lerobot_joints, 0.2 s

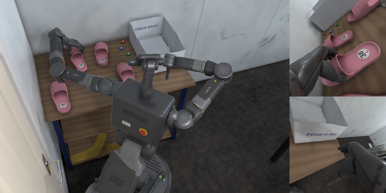R joints 122 17 -96 117 -107 87 -79, 436 16 164, 0 0 -100, 100 0 0, 96, tips 15 -12 123, 21 106 124, 4 106 125, -13 107 122, -28 104 102. L joints -33 79 57 60 110 -88 -73, 328 686 82, 0 0 -100, -82 57 0, 75, tips 15 -3 126, 21 -92 127, 4 -93 126, -12 -92 122, -27 -92 108. Torso joints 188. Base. Camera -798 -386 1487, 57 26 -78, 48 -88 5
{"right_j1.pos": 121.6, "right_j2.pos": 17.3, "right_j3.pos": -96.4, "right_j4.pos": 117.1, "right_j5.pos": -106.9, "right_j6.pos": 86.9, "right_j7.pos": -78.9, "right_grip.pos": 100, "right_thumb_x.pos": 15.0, "right_thumb_y.pos": -12.0, "right_thumb_z.pos": 123.1, "right_index_x.pos": 21.1, "right_index_y.pos": 105.6, "right_index_z.pos": 124.2, "right_middle_x.pos": 4.0, "right_middle_y.pos": 106.3, "right_middle_z.pos": 125.3, "right_ring_x.pos": -12.5, "right_ring_y.pos": 106.7, "right_ring_z.pos": 121.6, "right_little_x.pos": -28.1, "right_little_y.pos": 104.4, "right_little_z.pos": 102.2, "left_j1.pos": -32.5, "left_j2.pos": 78.9, "left_j3.pos": 57.4, "left_j4.pos": 60.0, "left_j5.pos": 110.3, "left_j6.pos": -87.8, "left_j7.pos": -72.5, "left_grip.pos": 79, "left_thumb_x.pos": 15.5, "left_thumb_y.pos": -2.6, "left_thumb_z.pos": 126.0, "left_index_x.pos": 20.8, "left_index_y.pos": -92.5, "left_index_z.pos": 126.7, "left_middle_x.pos": 3.8, "left_middle_y.pos": -93.4, "left_middle_z.pos": 125.6, "left_ring_x.pos": -12.4, "left_ring_y.pos": -92.2, "left_ring_z.pos": 122.1, "left_little_x.pos": -27.2, "left_little_y.pos": -92.0, "left_little_z.pos": 108.2, "t1.pos": 188.1, "forward.pos": 0.0, "left.pos": 0.0, "turn_left.pos": 0.0}

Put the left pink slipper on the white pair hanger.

{"right_j1.pos": 121.6, "right_j2.pos": 17.3, "right_j3.pos": -96.4, "right_j4.pos": 117.1, "right_j5.pos": -107.0, "right_j6.pos": 86.9, "right_j7.pos": -78.9, "right_grip.pos": 100, "right_thumb_x.pos": 14.9, "right_thumb_y.pos": -12.0, "right_thumb_z.pos": 123.1, "right_index_x.pos": 21.1, "right_index_y.pos": 105.6, "right_index_z.pos": 124.3, "right_middle_x.pos": 3.9, "right_middle_y.pos": 106.3, "right_middle_z.pos": 125.3, "right_ring_x.pos": -12.6, "right_ring_y.pos": 106.7, "right_ring_z.pos": 121.6, "right_little_x.pos": -28.2, "right_little_y.pos": 104.3, "right_little_z.pos": 102.2, "left_j1.pos": -30.3, "left_j2.pos": 80.7, "left_j3.pos": 62.7, "left_j4.pos": 59.6, "left_j5.pos": 107.1, "left_j6.pos": -93.7, "left_j7.pos": -69.1, "left_grip.pos": 61, "left_thumb_x.pos": 14.9, "left_thumb_y.pos": -19.1, "left_thumb_z.pos": 125.8, "left_index_x.pos": 20.9, "left_index_y.pos": -84.8, "left_index_z.pos": 127.4, "left_middle_x.pos": 3.8, "left_middle_y.pos": -87.7, "left_middle_z.pos": 125.6, "left_ring_x.pos": -12.3, "left_ring_y.pos": -89.1, "left_ring_z.pos": 122.5, "left_little_x.pos": -27.3, "left_little_y.pos": -94.1, "left_little_z.pos": 106.9, "t1.pos": 188.2, "forward.pos": -0.1, "left.pos": 0.0, "turn_left.pos": 0.0}
